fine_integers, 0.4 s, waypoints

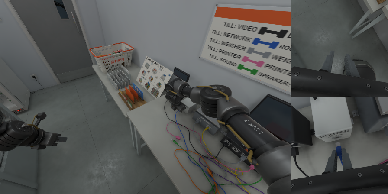R 694 -256 46, 27 -42 -87, -83 -55 0, 14. L 409 423 150, 41 -7 -91, -17 -99 0, 30. Base. Head 0 42. Camera 134 0 681, 74 0 -67, 0 -100 0
69443,-25550,4600,24838,-13359,6617,1386,40906,42330,15012,30248,-2607,6645,2984,0,0,0,-2,7372

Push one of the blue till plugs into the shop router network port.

70280,-26881,4662,24846,-13349,6648,781,40902,42337,15010,30187,-2497,6721,2983,0,0,-1,-7,7372
